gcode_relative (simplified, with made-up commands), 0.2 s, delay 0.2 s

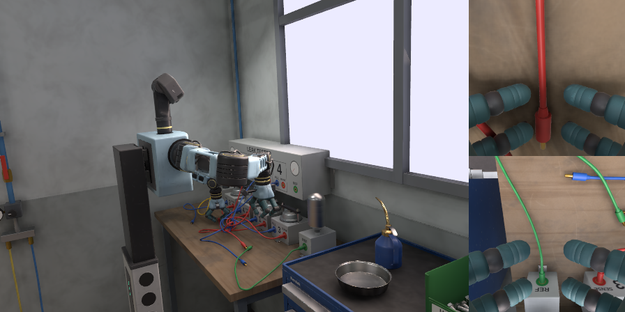R 321 -299 201, -1 0 -100, 0 100 0, 24, tips 19 -20 109, 19 20 109, -19 20 109, -19 -20 110. L 360 263 4, 0 0 -100, -94 35 0, 24, tips 19 20 109, 19 -20 109, -19 -19 109, -19 20 110. Base. Camera -325 -1436 674, 42 89 -17, 90 -44 -7

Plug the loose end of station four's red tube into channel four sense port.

T1 G91 G1 X0.0 Y0.0 Z0.0 A0.0 B0.0 C0.0 S23.8
T2 G91 G1 X0.0 Y0.0 Z0.0 A0.0 B0.0 C0.0 S23.6
